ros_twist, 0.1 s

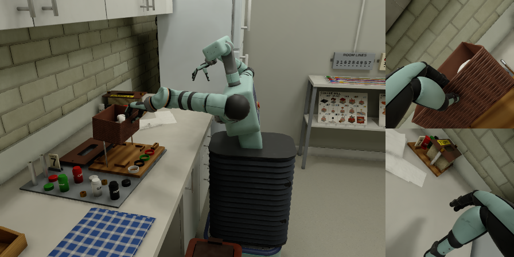R 326 -392 193, 0 0 -100, 100 0 0, 81, tips 13 -10 103, 18 89 104, 3 90 105. L 489 400 196, 45 -4 -89, -89 8 -45, 0, tips 13 -35 103, 17 -44 105, 3 -44 105. Base. Camera 7 1507 640, 18 -91 -38, -98 -19 -1

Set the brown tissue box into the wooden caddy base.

right_twist: {linear: {x: 0.000, y: 0.000, z: 0.000}, angular: {x: 0.00, y: 0.00, z: 0.00}}
right_gripper: {position: 0.081}
right_thumb: {thumb_x: 0.000, thumb_y: 0.000, thumb_z: 0.000}
right_index: {index_x: 0.000, index_y: 0.000, index_z: 0.000}
right_middle: {middle_x: 0.000, middle_y: 0.000, middle_z: 0.000}
left_twist: {linear: {x: -0.002, y: 0.002, z: -0.166}, angular: {x: 0.00, y: 0.00, z: 0.00}}
left_gripper: {position: 0.000}
left_thumb: {thumb_x: 0.000, thumb_y: 0.000, thumb_z: 0.000}
left_index: {index_x: 0.000, index_y: 0.000, index_z: 0.000}
left_middle: {middle_x: 0.000, middle_y: 0.000, middle_z: 0.000}
cmd_vel: {linear: {x: 0.000, y: 0.000}, angular: {z: 0.00}}
